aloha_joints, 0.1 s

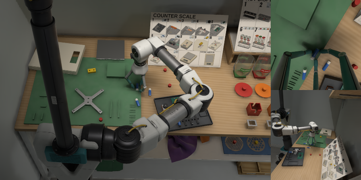R joints 87 52 -83 92 -96 90 -52, 572 -241 801, 0 0 -100, 2 -100 0, 36, tips 0 -24 200, 21 12 200, -21 12 199. Torso joints 256. Base. Camera -440 -217 2161, 59 -1 -81, 5 -100 5
[1.518, 0.914, -1.443, 1.600, -1.684, 1.562, -0.910, 0.21, 0.000, -0.024, 0.200, 0.021, 0.012, 0.200, -0.021, 0.012, 0.199, 0.256, 0.000, 0.000, 0.000]

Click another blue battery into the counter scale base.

[1.519, 0.914, -1.447, 1.600, -1.683, 1.560, -0.910, 0.13, 0.000, -0.016, 0.200, 0.014, 0.008, 0.200, -0.014, 0.008, 0.199, 0.256, 0.000, 0.000, 0.000]
